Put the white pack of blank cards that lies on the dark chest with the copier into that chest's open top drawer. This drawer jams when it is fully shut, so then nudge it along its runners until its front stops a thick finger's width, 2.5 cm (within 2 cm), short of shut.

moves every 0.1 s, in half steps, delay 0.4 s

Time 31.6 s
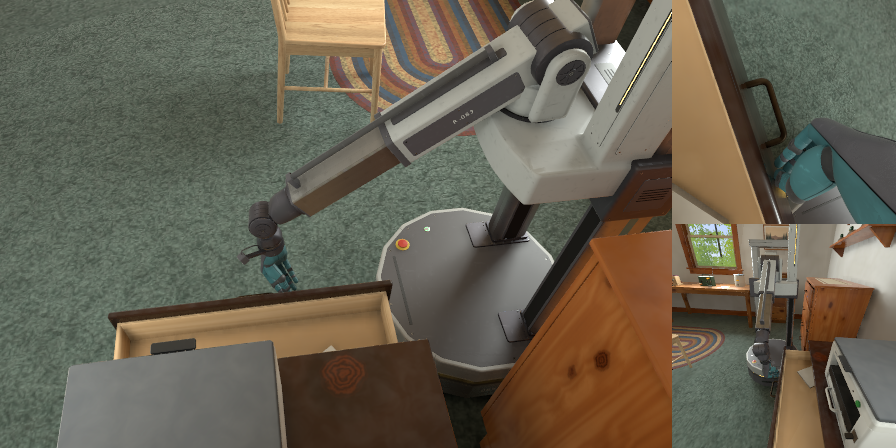C553 R477807423551562441460578547000t514542621i521557622m504556623r487557620l473559608e484741449

R508502444t503492503
R506502452
R505502462
R505502472
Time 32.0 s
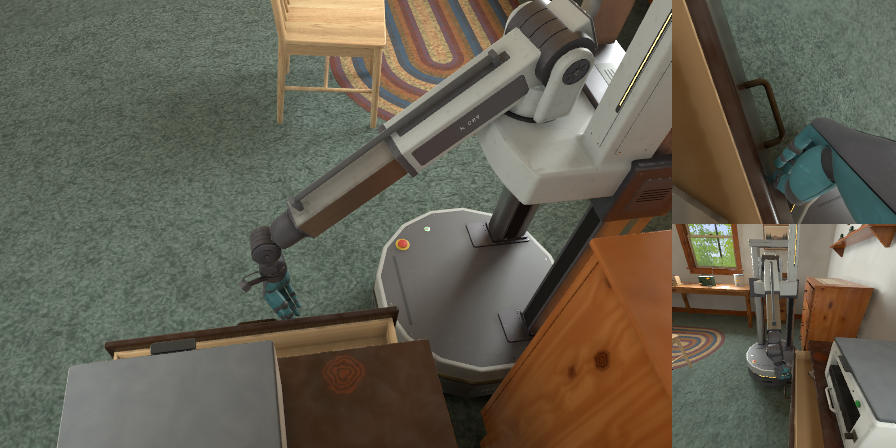C553 R479807406551562441460579547003t515539621i521557622m504556623r487557620l473559608e487741433

R503502484t501496501
hold
Rt500497501
hold
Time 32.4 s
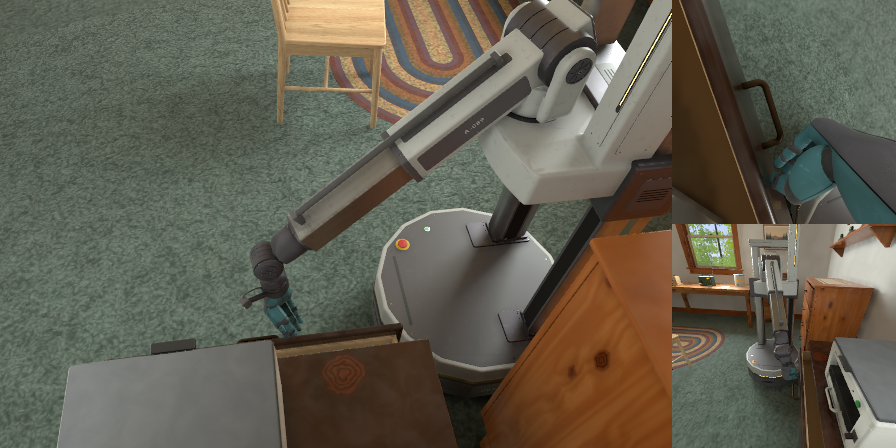C553 R480807396551562441460579547005t516537623i521557622m504556623r487557620l473559608e488742424

R500502500t500498501
R501502492t499498500
R501502484t499498500
R501504480t500498500
R503504480
R503504480t501498501
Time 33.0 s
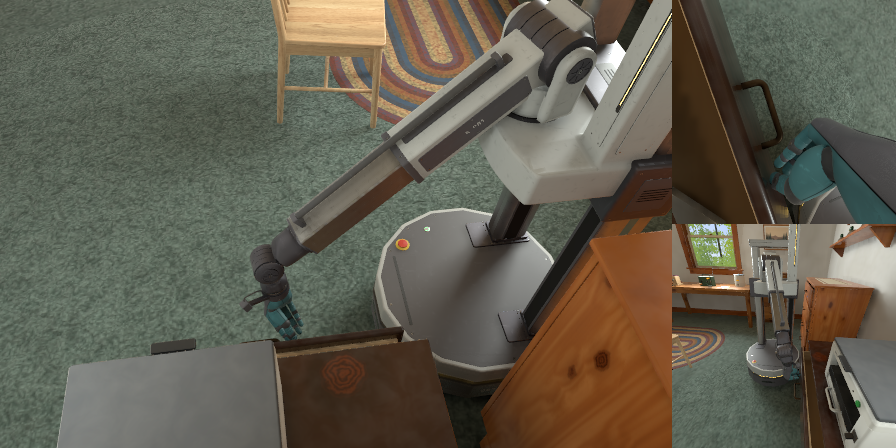C553 R481807395551562440460579547005t516537623i521557622m504556623r487557620l473559608e488742422

R503504482
R502504488
hold
hold
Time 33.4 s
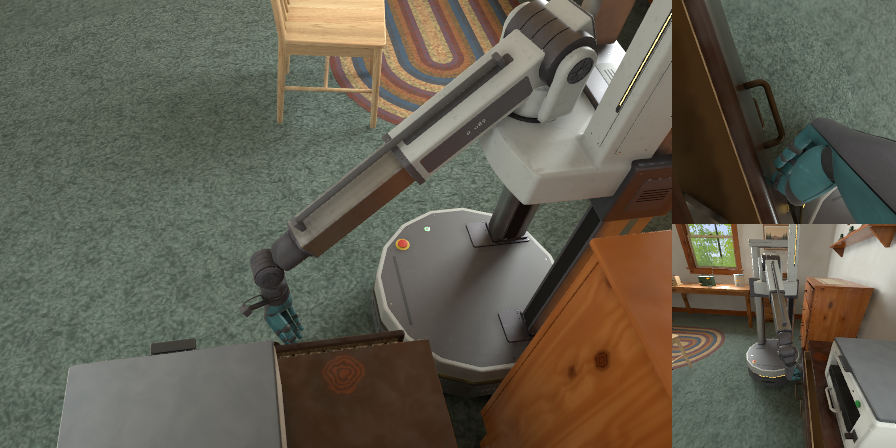C553 R481807391551562440460579547003t514538622i521557622m504556623r487557620l473559608e488742419

Rt502497501
R499502504t502495501i500502500m500502500r500502500l500502500
R496498524t502491501i500505501m500506500r500506500l501503500
R492492547t502487501i500508501m500509500r500508500l500508500
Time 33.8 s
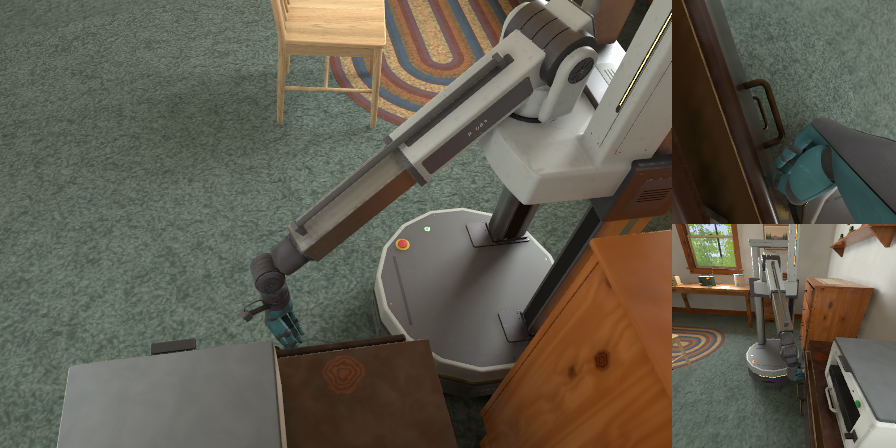C553 R482807389551562440460579547003t514539622i521557622m504556623r487557620l473559608e488742417

R490484567t500489500i500510501m500511500r500511500l500508500
R489474577t499491499i500511500m500511500r500511500l500510500
R489464577t499492499i500512500m500511500r500510500l499512499
R488456571t499491499i500512500m500511500r500511500l500510499
R489448565500500500500t499489500i500511500m500511500r500511500l499511498
